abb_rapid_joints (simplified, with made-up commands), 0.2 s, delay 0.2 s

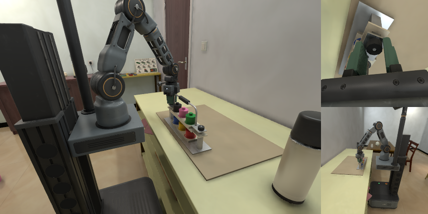R joints -22 20 125 -3 35 -102, 402 130 889, 2 -2 -100, 81 59 0, 30. Torso joints 486. Base. Camera 90 -632 1181, 28 89 -37, 95 -31 -4
MoveAbsJ [-21.6,20.1,124.9,-2.9,34.5,-102.2], v10, fine, tool0;
g_MoveTo 30.3;
Set_torso [486.0];
Set_base [0.0,0.0,0.0];

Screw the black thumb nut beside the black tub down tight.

MoveAbsJ [-21.5,20.7,124.0,-2.8,36.1,-61.1], v20, fine, tool0;
g_MoveTo 21.8;
